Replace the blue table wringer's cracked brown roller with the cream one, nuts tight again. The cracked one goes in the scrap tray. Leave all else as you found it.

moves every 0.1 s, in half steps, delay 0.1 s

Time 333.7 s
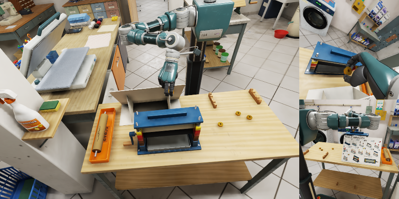C544 R512625387499600498460498408023t515529624i523566625m506567625r490542558l478541553e466585470

R377496450498508502500
R377498448498506502500e493494516
R380500451498506502500
R391504455498506500500
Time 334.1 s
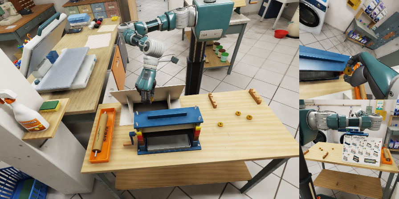C544 R490624378499600498456498410023t515529624i523566625m506567625r490542558l478541553e464584476

R411512463498506500500
R446524476
R480530492
R500520500
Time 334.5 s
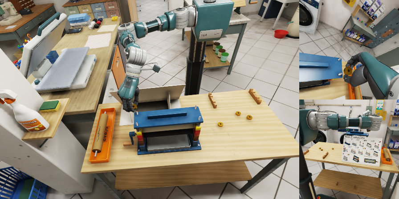C544 R470628370499600498453498412023t515529624i523566625m506567625r490542558l478541553e464585475

R503506504t500504500i500497500m500498500
Rr500500501l501500501
hold
Rt501505499
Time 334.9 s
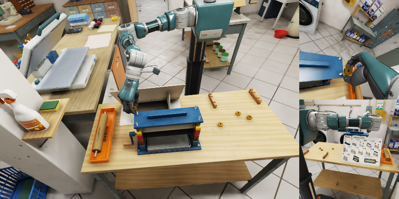C544 R470630370499600497453497412024t515528625i524566626m506567625r490542558l479541553e464586475

R509500502
R518504507
R520508508
R513512505
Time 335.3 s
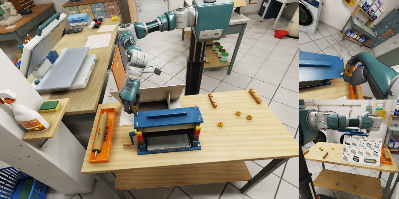C544 R472631370499600497453497412024t515528625i524566626m506567625r490542559l479541553e464586475

R507512503
R502512502
R502508502
R503504504
